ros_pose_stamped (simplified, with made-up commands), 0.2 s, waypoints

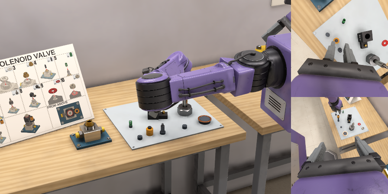R 304 28 1173, 19 72 -67, 98 -13 14, 94. L 394 419 941, 27 29 -92, 74 -68 0, 29. Base. Camera -1035 912 1782, 85 -27 -46, -31 -95 -2
right_pose: {position: {x: 0.3044, y: 0.0281, z: 1.1730}, orientation: {x: -0.669, y: -0.623, z: -0.342, w: 0.217}}
right_gripper: {position: 0.0940}
left_pose: {position: {x: 0.3943, y: 0.4187, z: 0.9415}, orientation: {x: -0.897, y: -0.393, z: -0.185, w: 0.082}}
left_gripper: {position: 0.0290}
base: {forward: 0.0000, left: 0.0000, turn_left: 0.000}

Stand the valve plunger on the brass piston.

right_pose: {position: {x: 0.3044, y: 0.0284, z: 1.1731}, orientation: {x: -0.669, y: -0.623, z: -0.342, w: 0.217}}
left_pose: {position: {x: 0.3880, y: 0.3948, z: 0.9162}, orientation: {x: -0.896, y: -0.397, z: -0.181, w: 0.080}}
base: {forward: -0.0003, left: 0.0000, turn_left: 0.000}
